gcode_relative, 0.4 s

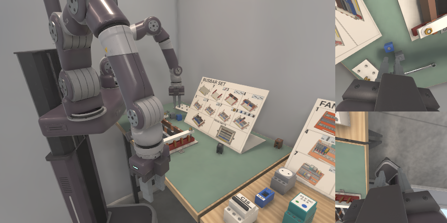R 294 -422 989, 0 0 -100, -64 -77 0, 36. L 411 297 954, 0 -1 -100, -99 13 0, 18. Base. Camera 341 -788 1361, 1 93 -38, 100 -3 -6

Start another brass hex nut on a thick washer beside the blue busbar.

T1 G91 G1 X-0.4 Y0.1 Z0.1
T2 G91 G1 X67.6 Y72.5 Z-17.7 A0.0 B0.1 C12.2 S17.8
